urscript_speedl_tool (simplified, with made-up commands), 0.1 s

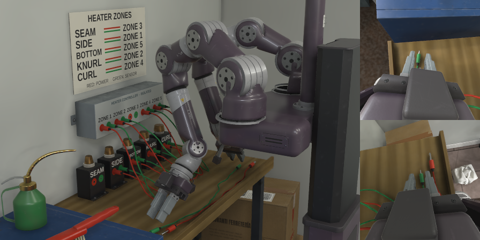R 212 630 1802, 34 71 62, 88 -1 -47, 28. L -70 629 1306, -50 71 -50, -70 1 71, 28. Base. Camera 680, 0 26 97, 100 1 0

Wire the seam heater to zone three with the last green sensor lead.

right: speedl(in_tool([-0.021, 0.003, 0.019, 0.03, 0.00, -0.03]), a=5)
right: rq_move(179)
left: speedl(in_tool([-0.022, 0.001, 0.018, 0.01, 0.03, -0.05]), a=5)
left: rq_move(179)
set_base([0.000, 0.000, 0.00])
